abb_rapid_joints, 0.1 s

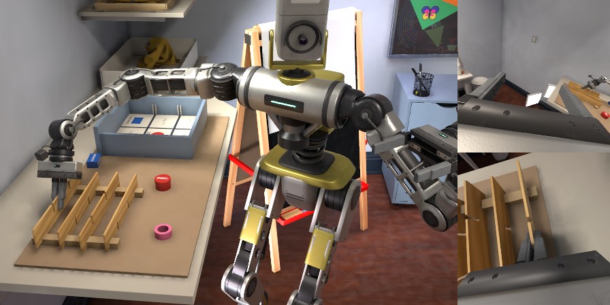R joints 69 75 -78 74 -75 52 -34, 526 -479 53, 49 24 -84, 44 -90 0, 4. L joints 13 45 52 121 -81 82 -16, 380 377 369, 83 -55 -7, -56 -83 -1, 110. Torso joints 354. Base. Camera 1273 565 859, -74 -47 -48, -53 85 -1
T_ROB_R: MoveAbsJ [69.1,74.9,-78.3,74.5,-74.8,51.9,-34.5], vmax, fine, tool0;
T_ROB_R: g_MoveTo 4.4;
T_ROB_L: MoveAbsJ [13.4,45.1,51.9,121.3,-80.7,82.1,-15.8], vmax, fine, tool0;
T_ROB_L: g_MoveTo 110.0;
Set_torso [354.3];
Set_base [0.0,0.0,0.0];

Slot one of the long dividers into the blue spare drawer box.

T_ROB_R: MoveAbsJ [72.1,75.8,-76.8,75.7,-76.1,56.1,-32.5], vmax, fine, tool0;
T_ROB_R: g_MoveTo 0.0;
Set_base [-0.2,0.0,0.0];
